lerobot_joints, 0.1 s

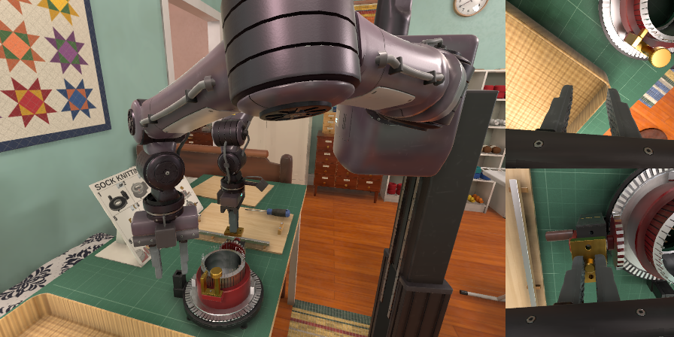R joints 87 14 -108 96 -72 -5 -5, 414 -12 150, 0 -1 -100, 6 100 -1, 11. L joints 102 50 -116 99 -72 5 -110, 486 264 217, 0 0 -100, -93 -37 0, 36. Torso joints 906. Base. Camera 284 657 560, 11 -94 -32, -99 -11 0
{"right_j1.pos": 86.7, "right_j2.pos": 13.8, "right_j3.pos": -108.4, "right_j4.pos": 95.7, "right_j5.pos": -71.7, "right_j6.pos": -5.2, "right_j7.pos": -4.9, "right_grip.pos": 10, "left_j1.pos": 102.0, "left_j2.pos": 49.9, "left_j3.pos": -115.7, "left_j4.pos": 99.5, "left_j5.pos": -72.3, "left_j6.pos": 4.6, "left_j7.pos": -109.8, "left_grip.pos": 33, "t1.pos": 906.3, "forward.pos": 0.0, "left.pos": 0.0, "turn_left.pos": 0.0}

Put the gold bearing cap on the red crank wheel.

{"right_j1.pos": 85.2, "right_j2.pos": 12.6, "right_j3.pos": -109.2, "right_j4.pos": 94.0, "right_j5.pos": -70.4, "right_j6.pos": -6.2, "right_j7.pos": -5.4, "right_grip.pos": 0, "left_j1.pos": 102.0, "left_j2.pos": 49.8, "left_j3.pos": -115.7, "left_j4.pos": 99.5, "left_j5.pos": -72.3, "left_j6.pos": 4.6, "left_j7.pos": -109.7, "left_grip.pos": 33, "t1.pos": 906.4, "forward.pos": 0.0, "left.pos": -0.1, "turn_left.pos": 0.0}
